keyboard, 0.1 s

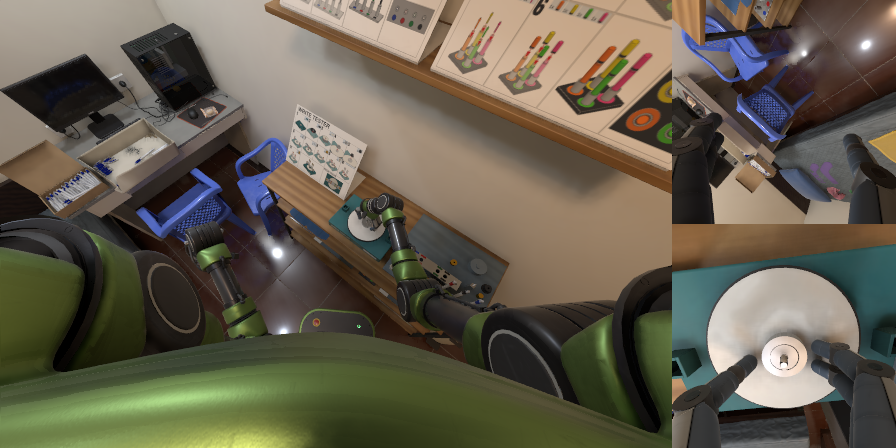R 140 909 458, 1 100 0, 75 -1 -66, 58, tips 0 -38 146, 12 38 147, -12 37 146. L -435 766 268, -35 82 45, -12 44 -89, 126, tips 0 75 145, 12 -74 147, -12 -74 147. Base. Camera 981, 0 90 44, 100 0 0

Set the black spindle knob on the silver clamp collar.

R> r10
